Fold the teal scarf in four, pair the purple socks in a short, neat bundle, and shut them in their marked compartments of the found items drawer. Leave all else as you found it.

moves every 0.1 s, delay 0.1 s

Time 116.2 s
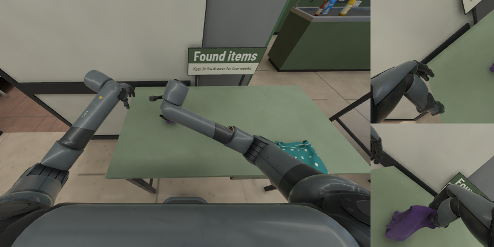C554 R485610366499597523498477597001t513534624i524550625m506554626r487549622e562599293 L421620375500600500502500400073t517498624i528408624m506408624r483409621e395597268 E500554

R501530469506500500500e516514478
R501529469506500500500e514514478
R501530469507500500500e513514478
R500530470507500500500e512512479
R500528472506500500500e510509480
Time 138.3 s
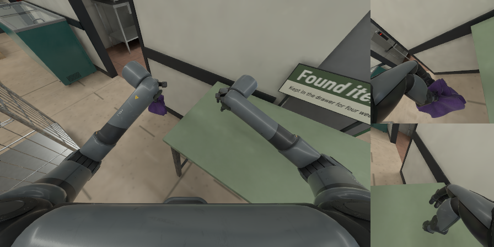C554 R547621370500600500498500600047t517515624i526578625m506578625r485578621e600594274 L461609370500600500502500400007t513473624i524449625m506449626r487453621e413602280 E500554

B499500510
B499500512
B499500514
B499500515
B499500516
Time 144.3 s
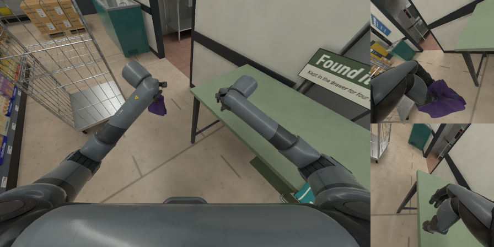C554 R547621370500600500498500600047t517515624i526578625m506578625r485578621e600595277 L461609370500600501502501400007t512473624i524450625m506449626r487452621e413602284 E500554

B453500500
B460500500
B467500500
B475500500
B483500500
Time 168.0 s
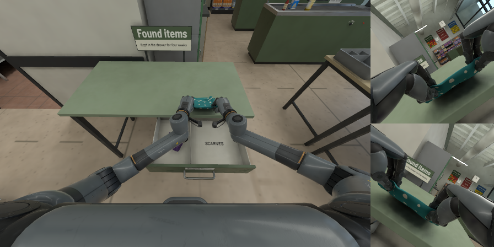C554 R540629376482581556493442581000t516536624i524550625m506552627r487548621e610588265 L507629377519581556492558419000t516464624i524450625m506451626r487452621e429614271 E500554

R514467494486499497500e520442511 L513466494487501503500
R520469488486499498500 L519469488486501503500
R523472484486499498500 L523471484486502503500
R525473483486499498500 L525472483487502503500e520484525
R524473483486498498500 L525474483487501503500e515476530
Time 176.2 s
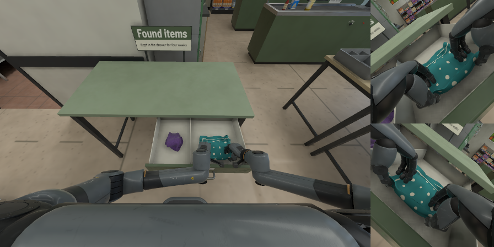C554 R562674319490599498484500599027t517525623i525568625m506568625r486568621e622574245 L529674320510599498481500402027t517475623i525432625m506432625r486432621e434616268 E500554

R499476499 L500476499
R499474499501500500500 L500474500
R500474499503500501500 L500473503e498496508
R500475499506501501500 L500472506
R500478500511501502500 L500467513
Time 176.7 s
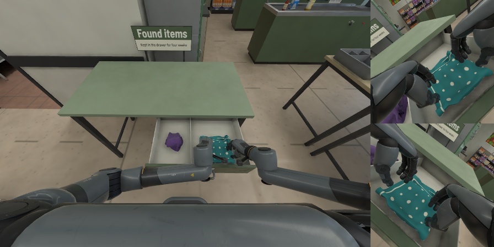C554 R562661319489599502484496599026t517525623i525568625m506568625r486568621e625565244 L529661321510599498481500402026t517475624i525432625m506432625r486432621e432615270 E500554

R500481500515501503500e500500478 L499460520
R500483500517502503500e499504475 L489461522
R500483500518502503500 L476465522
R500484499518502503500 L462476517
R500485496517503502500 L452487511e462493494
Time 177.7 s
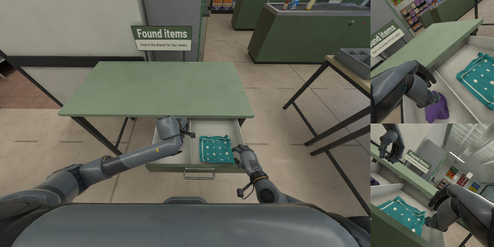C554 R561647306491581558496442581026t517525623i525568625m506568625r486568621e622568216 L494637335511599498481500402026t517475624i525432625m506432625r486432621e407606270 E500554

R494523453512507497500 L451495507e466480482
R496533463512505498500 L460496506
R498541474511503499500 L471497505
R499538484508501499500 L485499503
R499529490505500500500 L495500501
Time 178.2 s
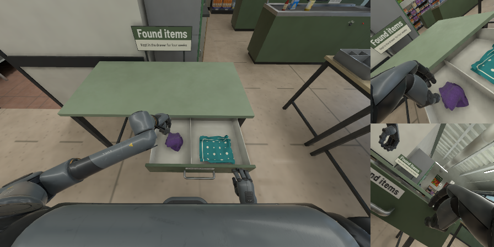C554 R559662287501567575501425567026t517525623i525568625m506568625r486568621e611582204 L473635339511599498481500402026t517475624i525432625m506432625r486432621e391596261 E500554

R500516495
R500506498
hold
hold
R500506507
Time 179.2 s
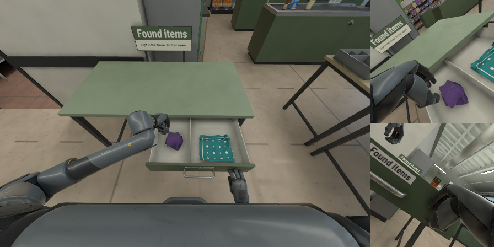C554 R559674293501564577501423564025t517525623i525568625m506566624r486568621e605594209 L472635339510599498481500402026t517475624i525432625m506432625r486432621e390596260 E500554

R501503541m500503501
R501501544500499500500
R502500545m500504501
R501500545m500504501
R501500545
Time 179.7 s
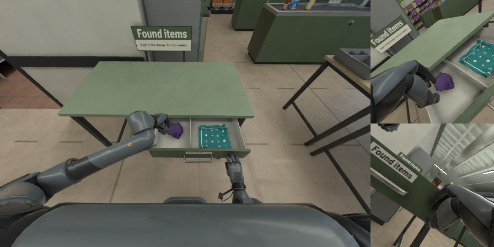C554 R559675314501563577501423563025t517525623i525568625m506566624r486568621e603600218 L472635339510599498481500402026t517475624i525432625m506432625r486432621e390596260 E500554

R501499545m500505501
R501499545
R501500545
R501499545
R502499545
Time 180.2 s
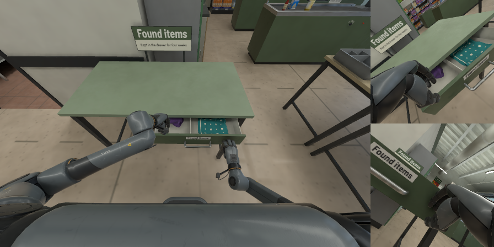C554 R559675338501564577501423564026t517525623i525568625m506567624r486568621e600606231 L472635339510599498481500402026t517475624i525432625m506432625r486432621e390596260 E500554

R502499544m500505502
R501499543e489507526
R501499540
R501499536
R501499527
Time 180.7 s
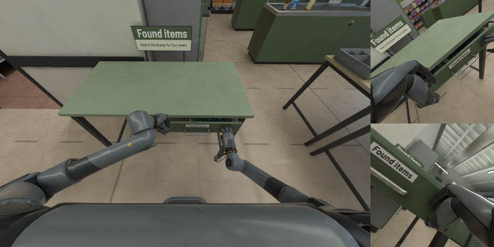C554 R560675359500564577501423564026t517525623i525568625m506568625r486568621e595610246 L472635339510599498481500402026t517475624i525432625m506432625r486432621e390596260 E500554

R501499519
R501500514
R501500514m500504500
R501500514
R501500513
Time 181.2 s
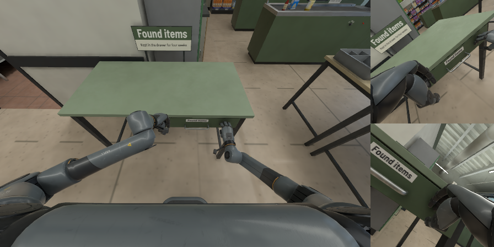C554 R560675369501564577501423564026t517525623i525568625m506568625r486568621e592610255 L472635339510599498481500402026t517475624i525432625m506432625r486432621e390596260 E500554

R500500508
hold
hold
Rm500507502
Rt500499500i500501500m500509503r500501500 Lt500501500i500499500m500499500r500498500
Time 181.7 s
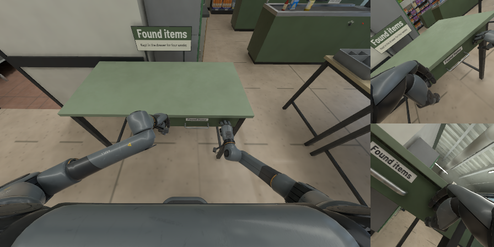C554 R560675371501563577501423563025t517525623i525568625m506566623r486568621e591610257 L472635339510599498481500402026t517475624i525432625m506432625r486432621e390596260 E500554

R501499496t500493500i501507500m500516502r499507500 Lt500507500i501493500m500493500r499493500
R500497486t500488500i501512500m500522502r499512500 Lt500512500i501488500m500488500r499489500
R500492473t500484500i502516500m500524500r499513500 Lt500516500i501484500m500484500r499484500
R500487461t500483500i502517500m500518498r499515500 Lt500517500i502483500m500483500r498483500
R499478459m500506499r499512500
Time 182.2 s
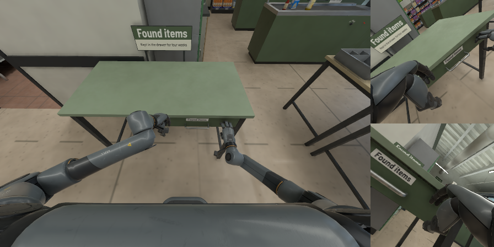C554 R560672362501564577501423564058t517512624i527582625m506590625r484581621e594609250 L472635338510599498481500402054t517488624i527418625m506418625r484418622e390596259 E500554

R499471461t500493500m500499500 L501499499t500507500
R500468465
R500469468m500498500e513485464
R499473474r500501500e509487470 L499500500
R499480480e507489480
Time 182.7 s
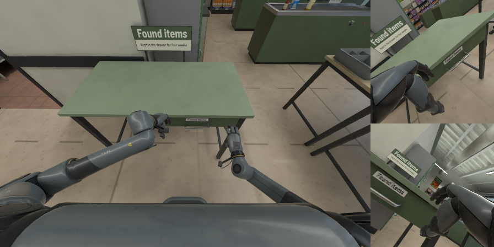C554 R560657343501564577501423564073t517502624i528591625m506592625r483591621e604603229 L472635338510599498481500402072t517498624i528409625m506409625r483409621e390596260 E500554

R500488488e505493490
Re502498497
R500500500
hold
hold
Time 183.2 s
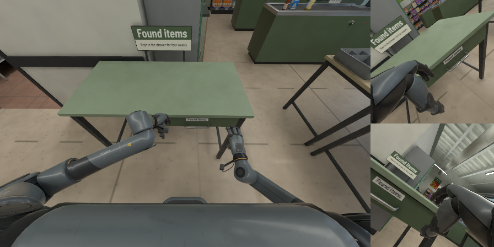C554 R560652339501564577501423564073t517502624i528591625m506592625r483591621e606599224 L472635338510599498481500402072t517498624i528409625m506409625r483409621e390596260 E500554

hold
hold
hold
hold
hold
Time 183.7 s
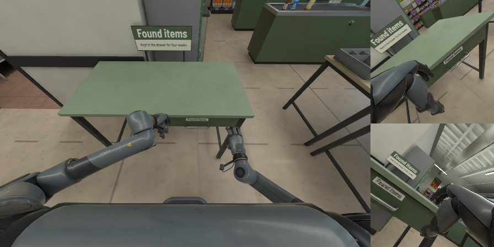C554 R560652339501564577501423564073t517502624i528591625m506592625r483591621e606599224 L472635338510599498481500402072t517498624i528409625m506409625r483409621e390596260 E500554

hold
hold
hold
hold
hold
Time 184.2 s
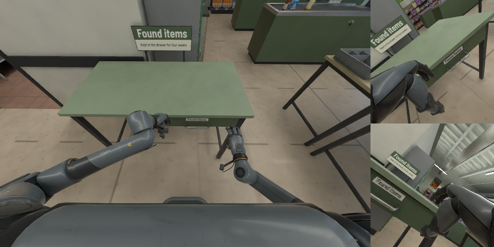C554 R560652339501564577501423564073t517502624i528591625m506592625r483591621e606599224 L472635338510599498481500402072t517498624i528409625m506409625r483409621e390596260 E500554

done
